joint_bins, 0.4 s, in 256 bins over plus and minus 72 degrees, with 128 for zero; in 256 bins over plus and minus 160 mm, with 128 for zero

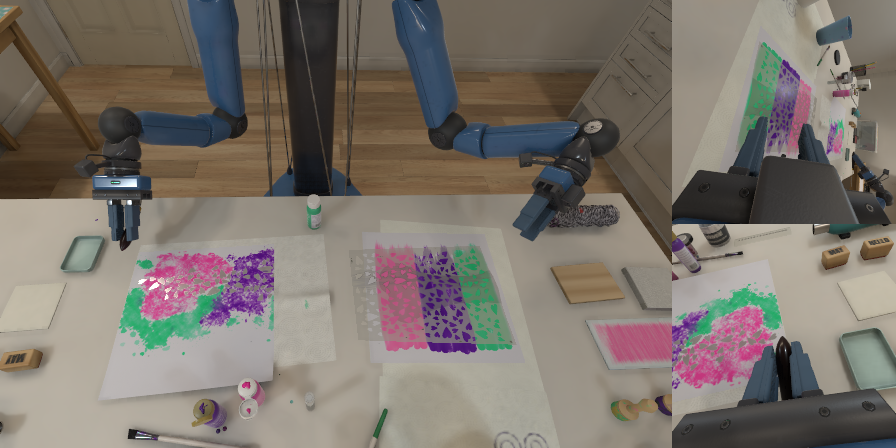R joints 34 -2 129 25 -83 154, 498 -389 78, 76 -1 -65, -2 -100 0, 19. L joints 47 26 97 61 -109 -1, 537 437 132, 59 -59 -56, 2 -68 73, 40. Torso joints 511. Camera 918 9 687, -58 6 -81, 5 100 4

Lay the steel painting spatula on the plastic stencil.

109 142 128 122 119 138 42 128 128 128 128 128 128 107 128
